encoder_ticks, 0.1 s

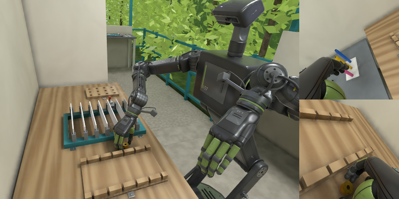R joints 69 39 -91 109 41 -56 52, 472 -69 855, 0 0 -100, 86 50 0, 38, tips 15 20 124, 23 73 125, 6 73 125, -10 40 66, -21 39 60. L joints 106 89 -78 139 78 -92 61, 348 339 1106, 0 0 -100, -97 -25 0, 96, tips 15 12 123, 21 -106 124, 4 -106 125, -13 -107 122, -28 -104 102. Torso joints 436. Base. Camera 666 615 1434, -36 -83 -43, -93 37 7
2828,2490,1011,3287,2511,1409,2642,38,15,20,124,23,73,125,6,73,125,-10,40,66,-21,39,60,3251,3062,1164,3625,2938,1007,2748,96,15,12,123,21,-106,124,4,-106,125,-13,-107,122,-28,-104,102,436,0,0,2048

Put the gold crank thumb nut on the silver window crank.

2831,2492,1013,3291,2516,1405,2641,38,15,20,124,23,73,125,6,73,126,-10,41,66,-21,39,60,3251,3062,1164,3625,2938,1006,2748,96,15,12,123,21,-106,124,4,-106,125,-13,-107,122,-28,-104,102,436,0,0,2048
